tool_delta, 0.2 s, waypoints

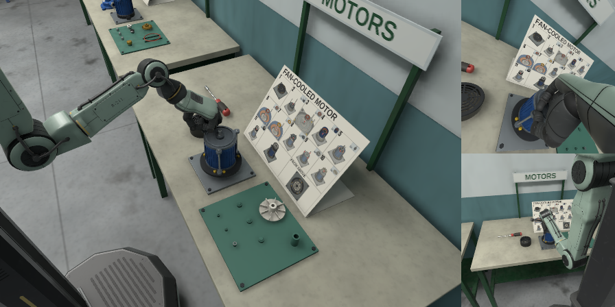R -86 690 764, 0 100 0, 100 0 5, 0, tips 22 44 129, 25 67 131, 8 54 76, -13 52 67. Base. Camera 835, 0 72 69, 100 0 0

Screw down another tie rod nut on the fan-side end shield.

R502500502500500498501t500499500i500501500m500500501r500500500 B500500500
